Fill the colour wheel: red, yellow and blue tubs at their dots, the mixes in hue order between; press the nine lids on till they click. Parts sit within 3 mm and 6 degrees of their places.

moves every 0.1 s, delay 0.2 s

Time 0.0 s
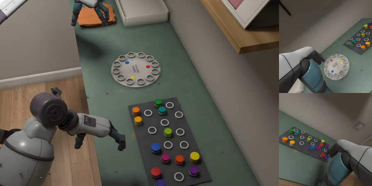C548 R466714385500600500600500506119t521486652i530630654m506630655e387722301 L444696531500600500400500494119t522514652i530370654m506370654e359694615

hold
B503497500
B510490500
B518482500
B524476500
B525475499
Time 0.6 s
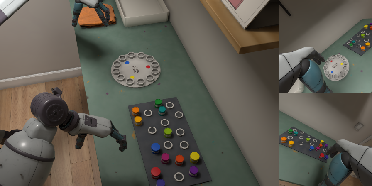C548 R468714383500600499600500506119t521486652i530630654m506630655e388722300 L446696530500600500400500494119t522514652i530370654m506370654e361694613

B521479499
B512488500
hold
hold
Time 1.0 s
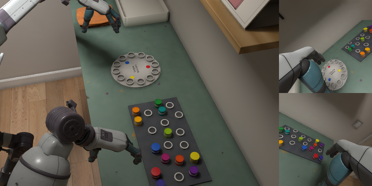C548 R480715372499600500600501505119t521486652i530630654m506630655e399722290 L458697518499600500400499494119t522514652i530370654m506370654e372694604

hold
hold
hold
hold
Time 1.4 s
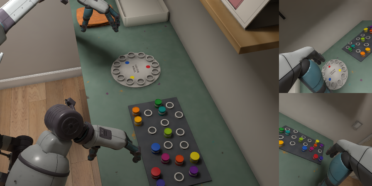C548 R479714373500600500600500506119t521486652i530630654m506630655e400722290 L456696520500600500400500494119t522514652i530370654m506370654e373694603

hold
hold
hold
hold
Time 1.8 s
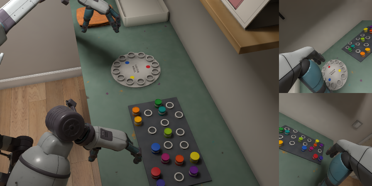C548 R479714373500600500600500506119t521486652i530630654m506630655e400722289 L457696519500600500400500494119t522514652i530370654m506370654e373694603

hold
Li501500500
Li502500500m501500500
Li503500500m503500500
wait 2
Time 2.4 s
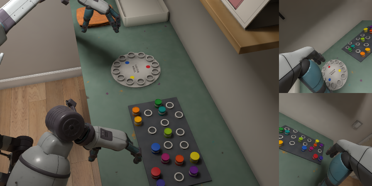C548 R479714373500600500600500506119t521486652i530630654m506630655e400722289 L457696519500600500400500494119t522514652i531371654m506370654e373694603

hold
Li501500500
hold
L503501497t500497501i500506501m500503500
L509504489500501500500t500494501i500509501m500507500
L516509480500503500500t500491501i500511500m500510500
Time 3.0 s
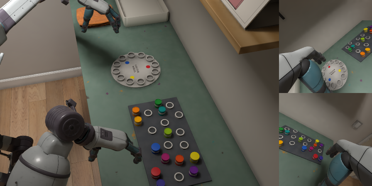C548 R479714373500600500600500506119t521486652i530630654m506630655e400722289 L457696519500600500400500494119t522514652i534371654m509370654e373694603

L523513472500504500500t500490501i500510500m500511500
L527515466500504500500t500490500i500510500m500510500
L530516463500504500500t500489500i500510500m500510500e538503478
L532517461500505499500t500489500i500511500m500511500
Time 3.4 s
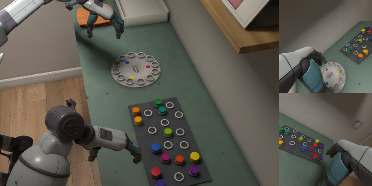C548 R479714373500600500600500506119t521486652i530630654m506630655e400722289 L463700512499600500400499498102t522504653i533384654m509380654e381695599

L532517460500505499500t500490500i500511500m500511500
L532517460500505499500t500489500i500511500m500511500
L532517460500505499500t500490500i500511500m500511500
L532517460500505499500t500491500i500505500m500511500e531505473
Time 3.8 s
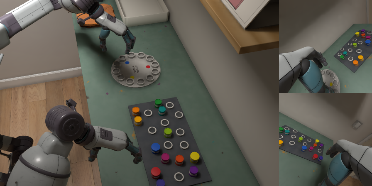C548 R479714373500600500600500506119t521486652i530630654m506630655e400722289 L477707495499600500400499505075t522491653i533397655m509394654e398698589

L532517460500505499500t500491500i500505500m501505500
L532517460500505499500t500492500i500504500m501505500
L532517460499505499500t500497500m500504500
L533517461499504499500t500501500i501500500m500501500
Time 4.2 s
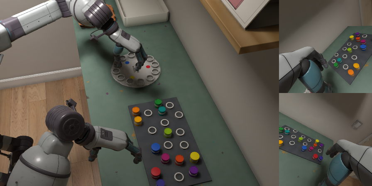C548 R479715373500600500600500506119t521486652i530630654m506630655e400722289 L491714478499600501401499512053t522480653i533406655m509406654e413700576

L532517461500504498500t500496499i500503499m500502499e524505468
L532517460500505498500t500499500i500501500m500501500e523504466
L532516460500505499500t500498500e521506466
L532517461499505499500i500499500e521508463
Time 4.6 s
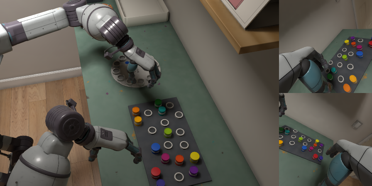C548 R480715373500600500600500506119t521486652i530630654m506630655e400722289 L505722460499600500402499519046t522476653i534410654m509409654e425704561

L532517461499505499500i500499500e519507463
L533517461500505498500e517506463
L533517461500505498500e517505460
L532518460499505499500e515506459
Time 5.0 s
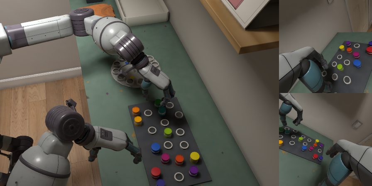C548 R479715373500600500600501506119t521486652i530630654m506630655e400722289 L518729443498600500404498526044t522474653i534410654m509410654e435706544

L532517460499505499500e514505457
L532517461499505498500e513504455
L533517461500504498500e511503452
L533517461500504498500e509502450
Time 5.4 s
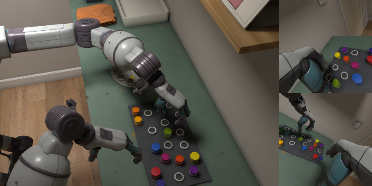C548 R479714373500600500600500506119t521486652i530630654m506630655e400722289 L532737426498600500406498534044t522474653i534410654m509410654e442707525

L532518461499505498500e507504448
L530519464499505498500e504503449
L525518470500504498500
L518517479
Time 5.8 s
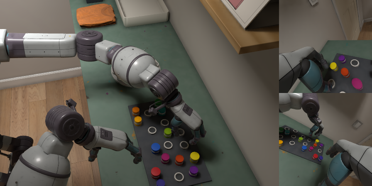C548 R479715373499600500600501506119t521486652i530630654m506630655e400722289 L546744408499600500409499540044t522474653i534410654m509410654e446708503

L510515489500501499500
L505511497499501499500e500500497
hold
L501500502
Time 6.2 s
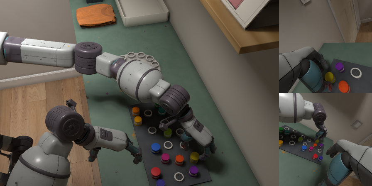C548 R479715373500600500600500506119t521486652i530630654m506630655e400722289 L554752398499600501410498544044t522474653i534410654m509410654e446709486

hold
hold
L501505500
L501509500e500499500
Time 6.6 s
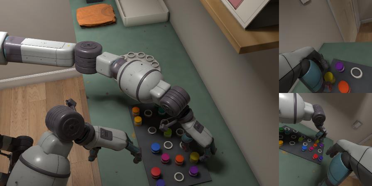C548 R479714373500600500600500506119t521486652i530630654m506630655e400722289 L554753398500600500410500545044t522474653i534410654m509410654e446709487

L501512500e500498501
L501511500t500498500i500501500m500502500e500499501
L500511500t500495500i500505500m500505500
L500507500
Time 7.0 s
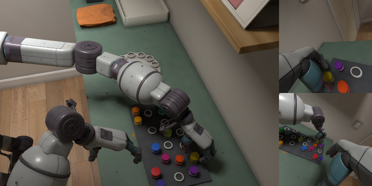C548 R480714373500600500600500506119t521486652i530630654m506630655e400722289 L555756398500600500411500545044t522474653i534410654m509410654e446709487

L500504501t500495500i500505500m500505500
Lt499496500i500505500m500505500
L500500500t499496500
Lt500496499i500502500m500502499
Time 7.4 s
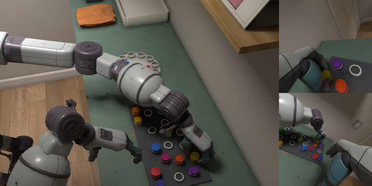C548 R479715373500600500600500506119t521486652i530630654m506630655e400722289 L555760398500600500410500545034t522469653i534415654m509415654e446710487

Lt502484496i499506498m500506497
L500498500t503475492i498510496m499511495
L500489500t502479493i499509497m499510496
L499479501i499511498m499510497
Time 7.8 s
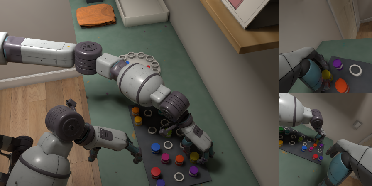C548 R479714373500600500600500506119t521486652i530630654m506630655e400722289 L555760398500600500410500545029t521467653i534417655m509418654e446710487

L496469506t502480494i499512497m500511496
L491466515500499500500t502479494e501483524
L483474530500497500500e500488545
L475487542500497500500t502480495i498511497m499510497e496497561
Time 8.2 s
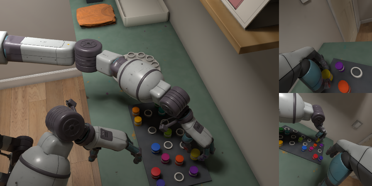C548 R480715373500600500600500506119t521486652i530630654m506630655e400722289 L554752399500600500411500545027t522465652i534417654m509418654e447706489

L472496548500497501500e491503566
L471498549500497501500t502481495i498510497e489502562
L470501548500497502500t501482495i499509498m500509497
L470501547500497502500t501483496m500508497
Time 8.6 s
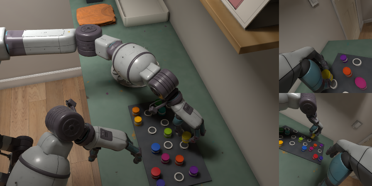C548 R480714373500600500600500506119t521486652i530630654m506630655e399722289 L545744415501600500409501541027t522465653i534418654m508419654e445704512

L471501548500497502500t501484496
L471501549500497502500t501485496i499508498m500507497e479501551
L471500548500497501500t501485496m500507498e477499549
L470500548500497501500t501486497i499507498m500506498e475500547
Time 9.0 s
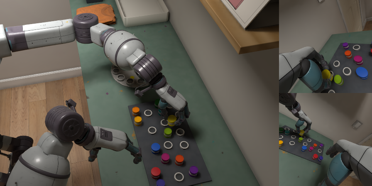C548 R479715373500600500600500506119t521486652i530630654m506630655e399722289 L532744436501600500407501536027t522466653i534418654m508419654e438706537

L470500548500497502500e473501545
L471501548500497502500t501487497e472501542
L471501548500496501500e469501542
L471501548500496501500e466500542
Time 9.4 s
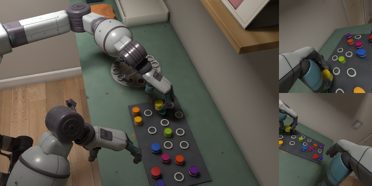C548 R479715373500600500600500506119t521486652i530630654m506630655e399722289 L519744456501600500405501532027t522466653i534418654m509418654e427706558

L471501548500497501500e465500539
L471501548501497502500e463500537
L470502548501497502500e461499535
L471501548500497501500e458498535
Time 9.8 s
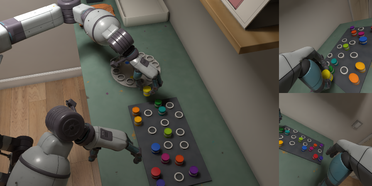C548 R479715373500600500600500506119t521486652i530630654m506630655e400722289 L507744477501600499404502527027t522466653i534418654m509418654e412707576

L471505548500497501500e456500533
L473509545500497501500e457501529
L481517532500497501500e468503520
L489524518
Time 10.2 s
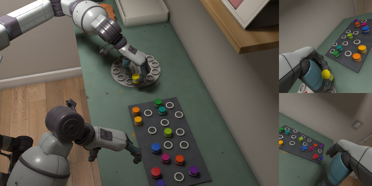C548 R479715373500600500600500506119t521486652i530630654m506630655e400722289 L494745497501600500403501523027t522466653i534418654m509418654e394707591

L497522507
L500515501
L500508500
hold
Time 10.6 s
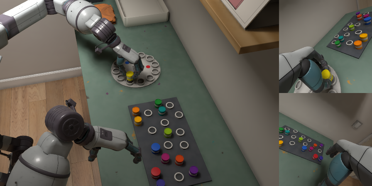C548 R479714373500600500600500506119t521486652i530630654m506630655e400722289 L488753507500600500402500520027t522466653i534418654m509418654e384709597

hold
hold
hold
hold
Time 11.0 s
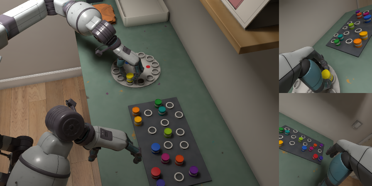C548 R479714373500600500600500506119t521486652i530630654m506630655e400722289 L488755507500600500402500520027t522466653i534418654m509418654e384710597

L499502499
L499504499
L499505500
L500505500
L500506500
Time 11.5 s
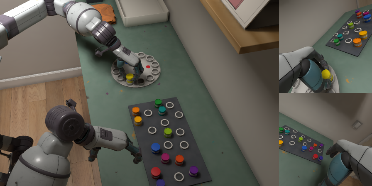C548 R479714373500600500600500506119t521486652i530630654m506630655e400722289 L488757507500600500402500520027t522466653i534418654m509418654e384710597

L500506500
L500506500
L500504500
hold
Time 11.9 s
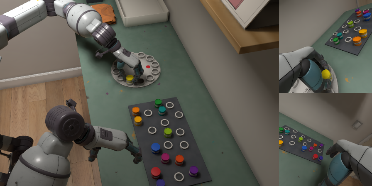C548 R479715373500600500600500506119t521486652i530630654m506630655e400722289 L488759507500600500402500520027t522466653i534418654m509418654e384711597

hold
Lt500491498i499504499m500504499
Lt500498500i500501500m500501500
Lt500501500i500499500m500499500
hold
Lt500501500i500499500m500499500
Li500499500m500499500
Lt500504500i500496500m500496500
Lt500506500i500495500m500494500
Lt500504500
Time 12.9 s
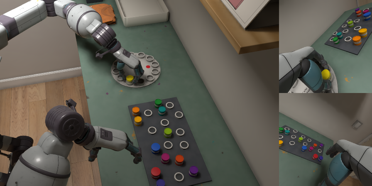C548 R479715373500600500600500506119t521486652i530630654m506630655e400722289 L488760507500600500402500520032t521468653i534415654m509416654e384711597

Li500499500m500498500
L500497500
L500488500
L501480496t500501500i500498500m500499500
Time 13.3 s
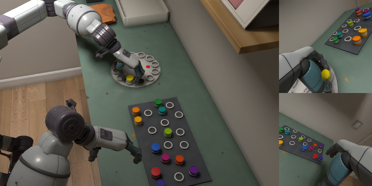C548 R479715373500600500600500506119t521486652i530630654m506630655e400722289 L488760507500600500402500520041t521473653i534411654m509411654e384711597

L503475485i500498500e514489493
L506477471
L510485459
L511494452
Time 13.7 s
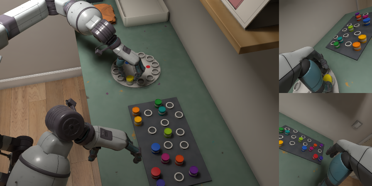C548 R479714373500600500600500506119t521486652i530630654m506630655e400722289 L489751502500600500402500520043t521474653i534410654m509410654e386709596

L512497449e540500470
L511499448e539498468
L511499449e538500465
L511500449e535502465
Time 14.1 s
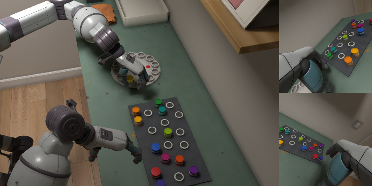C548 R480715373500600500600501506119t521486652i530630654m506630655e400722289 L494748482500600500402500520043t521474653i534410654m509410654e402708585

L511500449e534501463
L511501449e532500462
L511500449e530500461
L511499449e528500459
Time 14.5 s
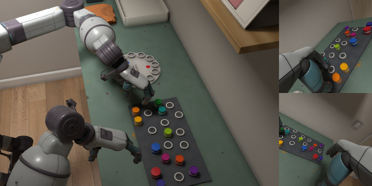C548 R479715373500600500600501506119t521486652i530630654m506630655e400722289 L498748460499600500402499520043t521474653i534410654m509410654e418708570

L511500450e526500458
L511500449e524499458
L511500449e523498455
L511500449e520499455
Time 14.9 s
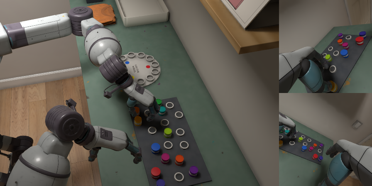C548 R479714373500600500600500506119t521486652i530630654m506630655e400721289 L503748438499600500402499520043t521474653i534410654m509410654e431708551

L511500450e518499454
L510500450e516499453
L511500449e514498452
L511500449e512497451
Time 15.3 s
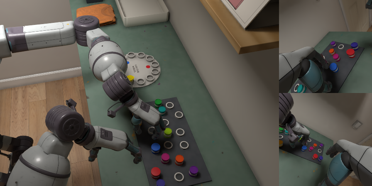C548 R479715373500600500600501506119t521486652i530630654m506630655e400722289 L508748415499600500402499520043t521474653i534410654m509410654e440707531

L511501450e509498452
L511502452e506499454
L509505458e504501459
L507508468e502503468
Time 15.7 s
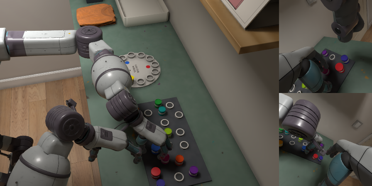C548 R479714373500600500600501506119t521486652i530630654m506630655e400722289 L513748393499600500402499520043t521474653i534410654m509410654e445706510

L505510482
L502510493
L500507499
hold
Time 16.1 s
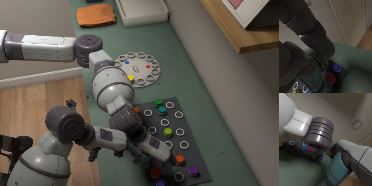C548 R479715373500600500600500506119t521486652i530630654m506630655e400722289 L515752382499600501402499520043t521474653i534410654m509410654e447707495

hold
L500504500
L500509501
L501513501
